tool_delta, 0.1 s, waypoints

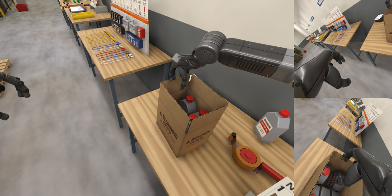R 134 362 482, 0 100 0, -37 0 93, 60, tips 15 10 124, 24 83 126, 6 86 125, -10 40 66, -22 39 60. L -358 263 253, 1 99 14, -9 14 -99, 58, tips 15 -11 124, 24 -83 126, 6 -84 126, -10 -40 66, -21 -39 59. Base. Head 0 43. Camera 1484, 0 69 72, 100 0 0

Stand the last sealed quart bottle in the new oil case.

R441481462500500511499t500500500i500500500m500498500r500500500l500500500 L501500500500500500501t500500500i500500500m500500500r500500500l500500500 B499500500 E499500
